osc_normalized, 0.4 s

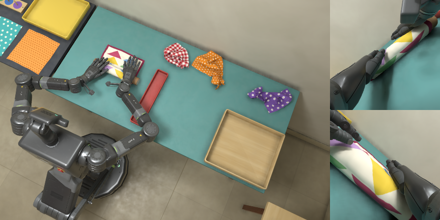R 651 -74 -7, 43 9 -90, 88 18 44, 28, tips 50 105 74, 27 143 97, 4 154 102, -17 145 98, -40 123 85. L 557 90 1, 43 -9 -90, -88 19 -44, 29, tips 55 -104 74, 27 -143 97, 4 -153 102, -17 -145 97, -39 -123 85. Base. Camera 75 -577 1626, 26 11 -96, 42 -91 1

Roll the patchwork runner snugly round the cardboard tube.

[0.000, 0.000, 0.000, 0.000, 0.000, 0.000, 0.42, 0.006, 0.000, 0.000, 0.000, 0.000, 0.000, 0.000, 0.000, 0.000, 0.000, 0.000, 0.000, 0.000, 0.000, 0.000, -0.004, 0.000, -0.004, -0.009, -0.011, 0.000, 0.39, 0.000, 0.000, 0.000, 0.000, 0.000, 0.000, 0.000, 0.000, 0.000, 0.000, 0.000, 0.000, 0.000, 0.000, 0.000, 0.000, 0.000, 0.000]
